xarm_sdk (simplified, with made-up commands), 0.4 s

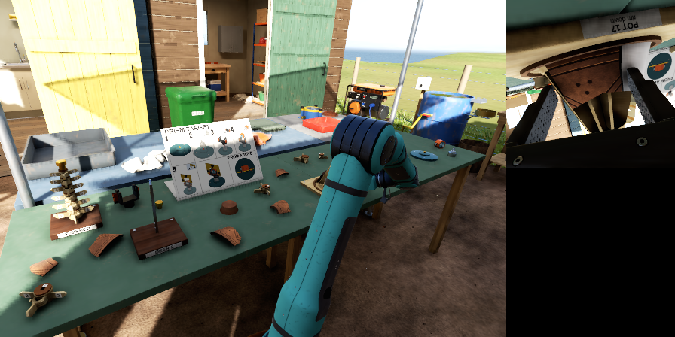R 258 -686 51, 90 10 -43, -10 99 3, 73. Base. Camera -176 396 599, 62 -66 -41, -72 -69 3
arm.set_servo_cartesian([258.4, -686.4, 50.9, 175.7, 64.7, -178.2])
arm.set_gripper_position(567)
base.move(0.0, 0.0, 0.0)

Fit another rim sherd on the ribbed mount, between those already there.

arm.set_servo_cartesian([252.2, -687.0, 63.2, 176.5, 64.2, -177.6])
arm.set_gripper_position(609)
base.move(0.0, -0.1, 0.0)
